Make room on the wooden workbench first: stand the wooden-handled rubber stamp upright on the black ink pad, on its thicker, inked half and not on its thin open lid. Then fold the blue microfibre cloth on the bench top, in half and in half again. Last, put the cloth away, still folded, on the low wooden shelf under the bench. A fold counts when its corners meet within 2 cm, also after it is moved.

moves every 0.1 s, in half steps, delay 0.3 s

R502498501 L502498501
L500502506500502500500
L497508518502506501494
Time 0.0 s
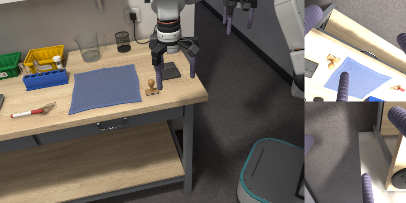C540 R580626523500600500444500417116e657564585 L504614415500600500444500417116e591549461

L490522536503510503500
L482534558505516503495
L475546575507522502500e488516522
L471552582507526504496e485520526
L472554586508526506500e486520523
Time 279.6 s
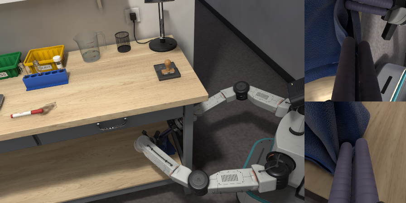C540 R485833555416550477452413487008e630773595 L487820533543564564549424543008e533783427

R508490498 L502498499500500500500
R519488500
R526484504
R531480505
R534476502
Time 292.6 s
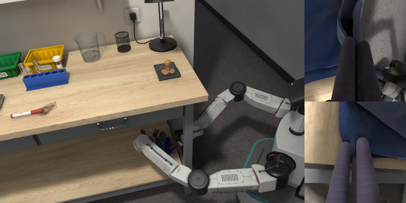C540 R503837525440580508425441529012e616761578 L485816534539564566547424545008e533781427

R502496501527500492500
R501494502524500495508
R499494504514500498500
R500496506506500498511
R499494511500500500500
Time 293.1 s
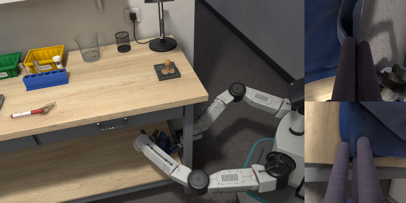C540 R503837526445581521421442519015e612756570 L485817534539564566547424545008e533781427

R500496508496500499500
R500486508494500502500
R499474504494500502506
R502466499494498502500
R508462498492494500514
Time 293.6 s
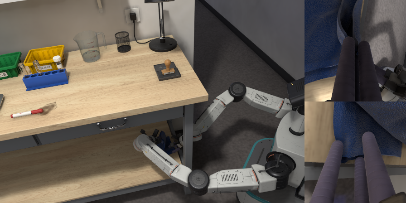C540 R503835527446580525420442516034e612754568 L485817534539564566547424545008e533781427

R515462495488488495500
R520464492488484493506
R518472490490486495500
R513482494493490496500
R506492498
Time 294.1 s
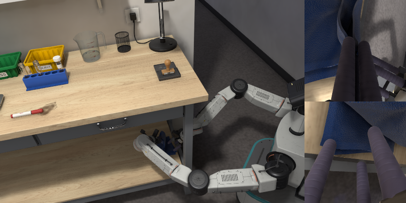C540 R504827527446582517419443516054e616751574 L485816534539564566547424545008e533781427

hold
R501498498
hold
hold
R501498502501496502500
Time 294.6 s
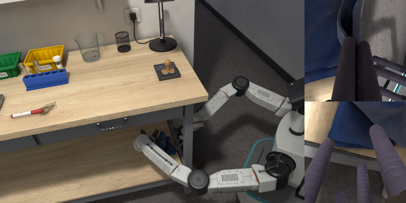C540 R507823526447585508416447513060e618750578 L485817534539564566547424545008e533781427

R499500502501492504500
R495504504500486508500
R494508506500480513500
R492508509498476515500
R492508507497472518500
R492508507498472520500e525548542
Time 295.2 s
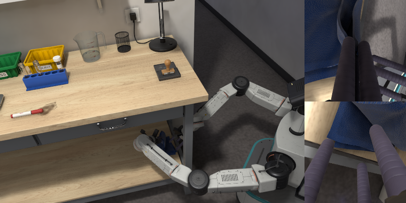C540 R506824526444583505417444508060e620752580 L485816534539564566547424545008e533781427

R492510509500472519500
R492508509500472519500
R492508507497470518500
R492508507499470517500
R492508507499472517500
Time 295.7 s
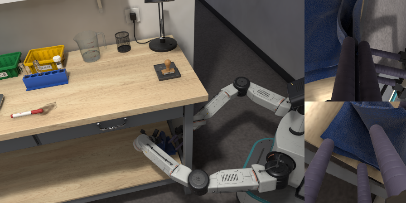C540 R504827528433573489428432488060e626761591 L485816534539564566547424545008e533781427

R495506506499476517500
R496508507498482513500
R499510502499488509500
R500516500
R500514500
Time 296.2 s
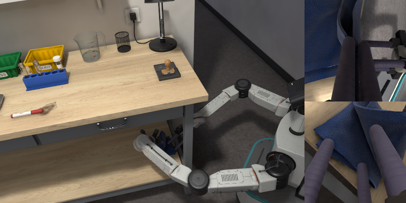C540 R502830530427562469445421472060e632770597 L485817534539564566547424545008e533781427

R500510500500500500500
hold
R502502499
hold
hold
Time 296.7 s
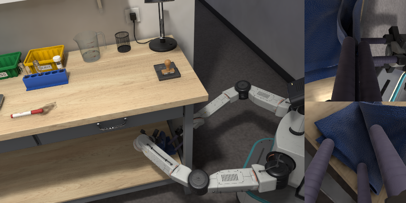C540 R501833531427559465450419470060e632774598 L485816534539564566547424545008e533781427

R501500502500502500505
R501500504500502500509
R499500504500504500500
R499498504499504498513
R501502504499504498500
R499502504500504500504
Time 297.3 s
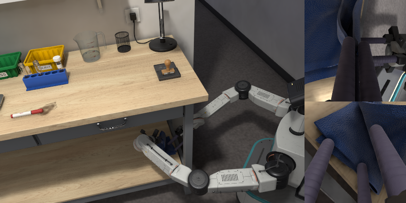C540 R501833531426558466450419470066e632774598 L485817534539564566547424545008e533781427

R500500506500504500500
R499502504499504498505
R497500505500504500500
R499502504500504500504
R500500506500504500500
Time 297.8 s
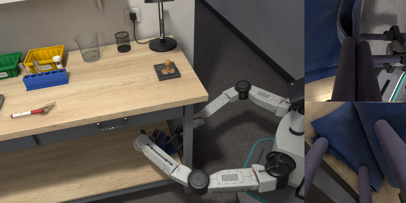C540 R500832532425558468449419473080e633774598 L485817534539564566547424545008e533781427

hold
hold
R501502502
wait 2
R501500504500502500503
R499500504501504502507
R499498504499504502500
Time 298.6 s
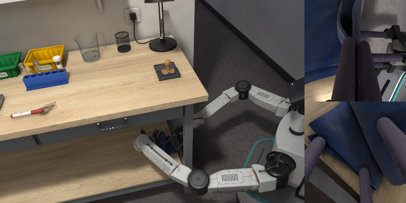C540 R500832533425558469448419474084e633774598 L485816534539564566547424545008e533781427

R499498504499504502510
R501500504499502502500
R501500504499502504505
R499500504497504505500
R501500504499502502504
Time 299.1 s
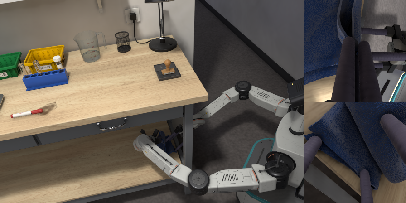C540 R499831534423556471449417476095e633775598 L485816534539564566547424545008e533781427

R499500504499502502500
R499500504499504504505
R499498504499504504500
R501500504499502504504
R502500506499502502500
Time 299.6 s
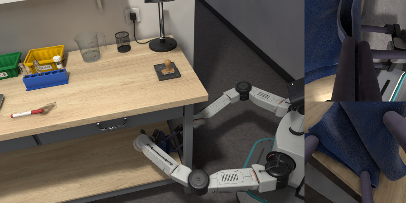C540 R499831535420553471451415479107e634777599 L485816534539564566547424545008e533781427

R501500504499502502500
hold
hold
hold
R502494501
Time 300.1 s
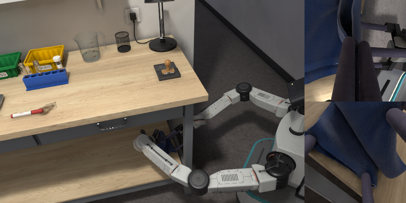C540 R499830536418550472454413481111e636780600 L485817534539564566547424545008e533781427

R504488501
R506480500
R508474500500500500495
R514474498499502498500e506494505
R521474494500504494488
R530474489500504492500
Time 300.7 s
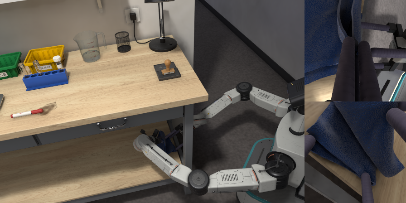C540 R500828536418550472454414481112e637779601 L485817534540564566547424545008e533781427

R533476486500504492496 L502498499
R528484487500504492500
R520486492500502494500
R511492497501500496500
hold
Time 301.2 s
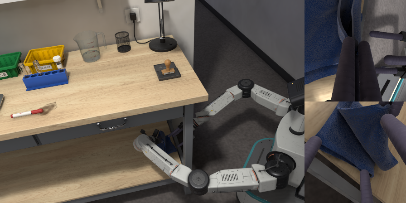C540 R506822534420554475448416483095e639774603 L485816534540564566547424545008e533781427

R502498499
hold
hold
hold
hold
hold
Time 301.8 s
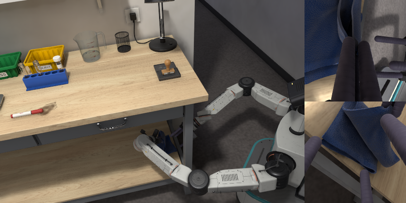C540 R509820533422557476445418483095e639771603 L485816534539564566547424545008e533781427

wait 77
R495504506500500500485
R489512512499500498460
R481524520501498496460
R477530526501496496460
R473534529501496498460
R475536528501498498463
R479530521501498498500
R485524511501498498500
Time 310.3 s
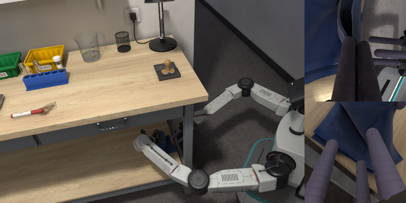C540 R505825537424559475443420482037e637772602 L485817534539564566547424545008e533781427

R489520505
R494516502e494520494
R496510499
R495508497 L502498499
R495504497 L505502496499506504500
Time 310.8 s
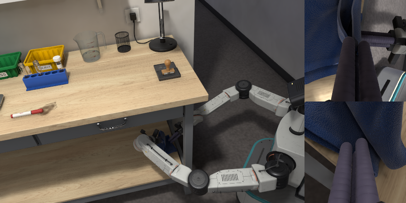C540 R499834542426562474442421480008e634775599 L485816534539564566547424545008e533781427

R495502497 L506504492501512510500
R491502499 L509508489502518514500e498508507
R489500497 L512512486501522516500e500514506
R491500497 L513512488501524518500e500508506
R490500495 L513512488501524518500e501504504
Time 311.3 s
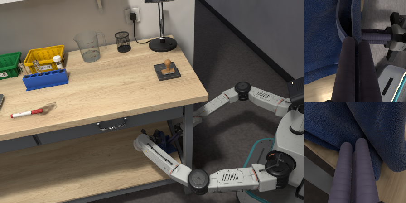C540 R498836541426561474442421480008e633777598 L485817533540565564552426543008e533780427

R488502495 L512514486503524516500
R488502495 L513514488503524516500
R491500497 L513514488503524516500
R491500497 L513514488503524516500
R488502495 L513516488503524516500
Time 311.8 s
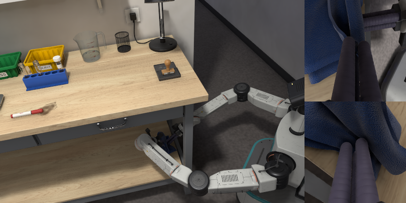C540 R494836541426561474442421480008e630777596 L488821529542571557571435528008e533782426

R488500495 L514516490502524514500
R491500497 L516516491502524514500e505534509
R491502497 L516516491502524514500e510556514
R491500497 L512516492502520512500e510552518
R493500498 L508510493501516510500e509540516
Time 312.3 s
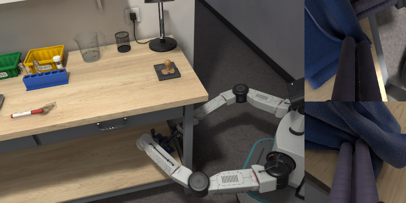C540 R491836539426561474442421480008e628778593 L492826526544575549584446508008e534784426

hold
L502500499501502502500
hold
hold
hold
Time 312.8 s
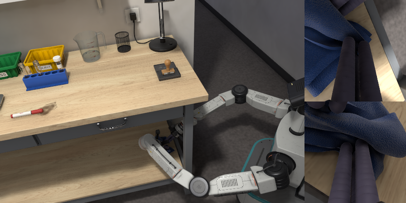C540 R489836539426561474442421480008e626778592 L494830524543579543589455493008e535795428

R506496500
R513490502500500500504
R518484505
R521476506500500500510
R524464511
R524454518500500500520
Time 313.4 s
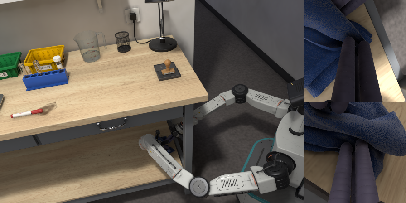C540 R490835539426561474442421480008e627778593 L494830524543579544589455493008e535795428

R513444521499502498500
R496442522501504498523
R477444522501506496500
R460448520501508496521
R453448518501508496500
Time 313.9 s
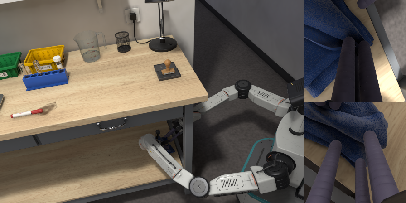C540 R495825543426562474442421480039e632771598 L494830524543579544589455493008e535795428

R451446519503508495514
R448454514503508495500
R444462507501506498500
R440478502
R441488497500502500500
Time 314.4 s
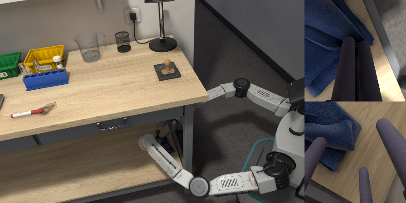C540 R485811549427565480437424483088e625763590 L494830524543579544589455493008e535795428

R454494493
R471496494501502502503
R487498498501502502503
hold
hold
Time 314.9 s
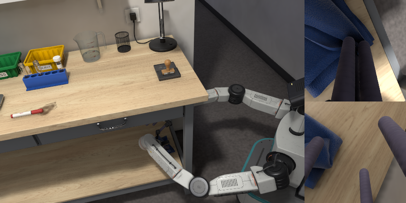C540 R470805548428567482435426485088e613764574 L494830524543579544589455493008e535795428

hold
hold
hold
L500498500501498498500
L500496500501492496500
L502496499503484491500
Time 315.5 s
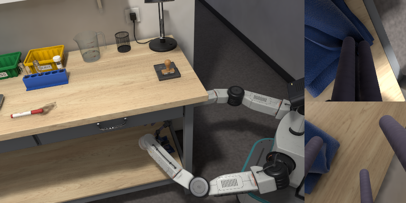C540 R468805548428567483435426485091e612764571 L494830524543579544589455493008e535795428

R502498499500500500493 L502496499504478484500
R503506497501496502500 L500498500504476480500
R506516492499492504480 L501496502504474480500
R509528489497488505500 L501496502505472482500
R510534484498482507487 L501496502505476484500e511522474
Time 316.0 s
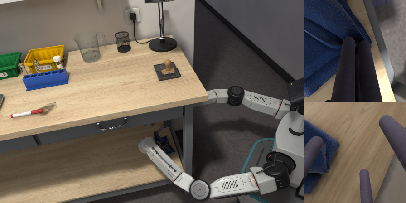C540 R468806548428567483435426485091e612764571 L494830524545574551584447503008e536796424

R511540482498482507500 L500498500505484488500
R511540482496482507494 L502498499501490491500
R508528485496484507500 L502496499501494496500
R506520494499490504500
R505508494
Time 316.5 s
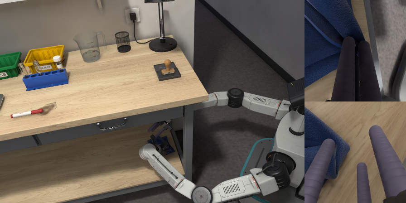C540 R470815544427563471442422477053e613772575 L494829524543565563574434517008e538800418

hold
hold
hold
R494506494498498501483
R488514487498496501460
R482522482500496500500
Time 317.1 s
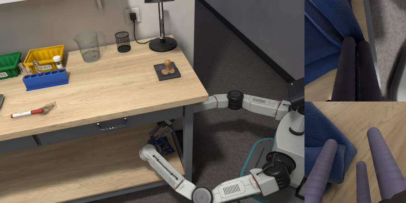C540 R471819542428560466445420474051e614778577 L494829524543564564572433518008e538800417

R481522485501496502460
R488524489500496500477
R497522497
R502518499
R504518501
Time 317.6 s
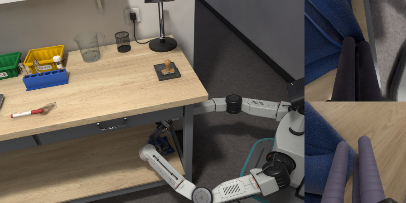C540 R467824539429560464446420473011e610781569 L494829524543564564572434518008e538800417

R512510505501502498500
R520502511505504494500
R523496514505504494500
R524496511504504493500
R523496514503506491500
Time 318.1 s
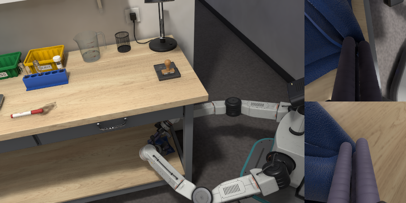C540 R467830539430561464446421472010e610784568 L494829524543564564572434518008e538800417

R523494514503506491500
R524496516503506491500
R525494513503508491500
R523498514503506491500
R517496509504504493500
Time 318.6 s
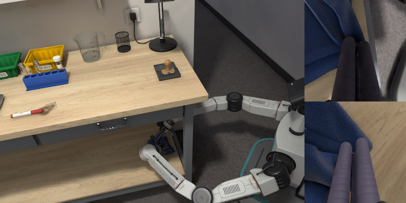C540 R473830543433567470439426472010e613779575 L494829524543564564572434518008e538800417

R510498505503504495500
hold
hold
R507498504 L502498499499502502500
R513498509 L504498499
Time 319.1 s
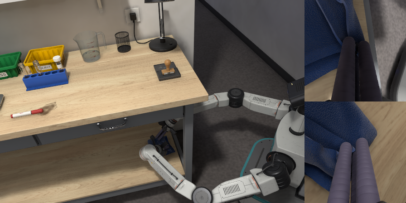C540 R478829546436573475432431474010e615774578 L494829524543564564572434518008e538800417

R519498513499500498500 L506498500499504502500
R522500510501498498500 L506500500499506504500
R523500514 L506500500499506504500
R523502514501500498500 L506500498497506505500
R522502516 L506500498497508505500
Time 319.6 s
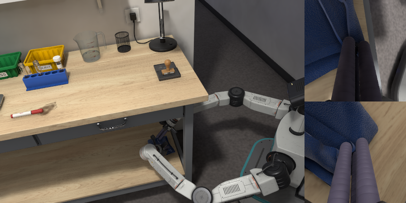C540 R480829547437573475431432474010e617774581 L495830524543565562574435517008e538800417

R522500512501500496500 L506500500500508506500
R523500514 L508500500500506506500
R523500514501500498500 L508500498499506504500
R524502516501500498500 L506500498499508504500
R523502514 L506500500499508504500
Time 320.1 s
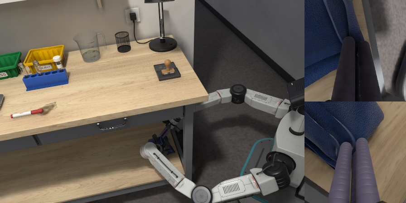C540 R486830551438575476430434473010e621772586 L496830524544568559578439513008e537800418

R521502514 L506500500499506504500
R521500514 L506500500499506504500
R523500514 L506500498499506504500
R523502514 L506500500499506504500
R518502511 L504500499499506504500
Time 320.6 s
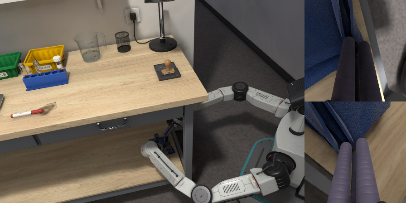C540 R492831555440576477429435472010e626772592 L498831524544570556581442508008e537799418

R516498510500500500508 L504500499
R514490504 L502498499501502502500
R515480502498500501522
R520472496499500502500
R522466496499500504508
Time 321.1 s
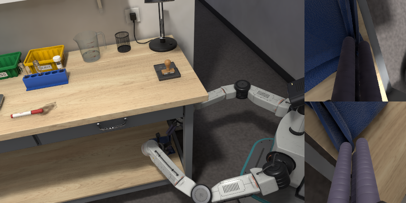C540 R497832558440576477429435472010e630771596 L499832524545572554583445504008e537799419

R520468496
R516476497499498502500
R508486498
R502494499
hold
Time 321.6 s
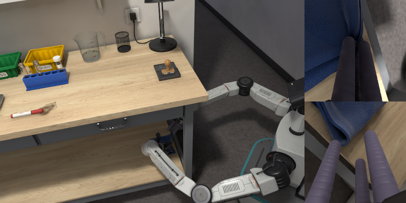C540 R502825558438575476430433473040e636768600 L499832524545572553584445504008e537799419

hold
R502498499
hold
R502498499500502500504
R504496493499502502500
R509494481498502507513
R514492464496504514500
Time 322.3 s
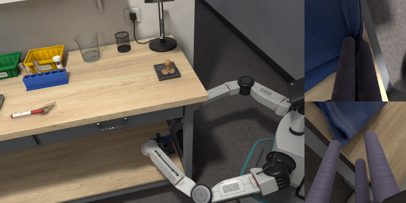C540 R503824558438574476431433473040e637767601 L499832524545572553584445504008e537799419

R520488450494506521513
R522488443492506521500
R522490443494506521513
R523490445494506521500
R522488447494506521500e511532509
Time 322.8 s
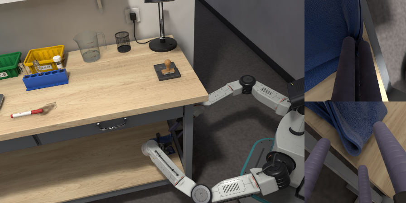C540 R506822549428565476438424478070e640768604 L499832524545572554583445504008e537799419

R522488447494506521512e507534504 Le499500504
R521488446492506521500e505550503 Le502506506
R519488452493504519504e504558499
R515492466496504514500
R509492481497502509500
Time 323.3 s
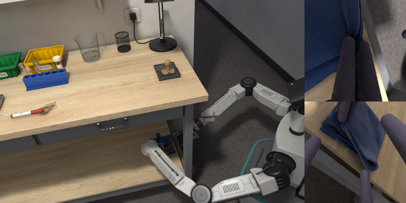C540 R512820534416549477453413486095e644774606 L499831524545572553584445504008e537799419

R503496491
hold
hold
L502496499500500500510
L502494499500500500508
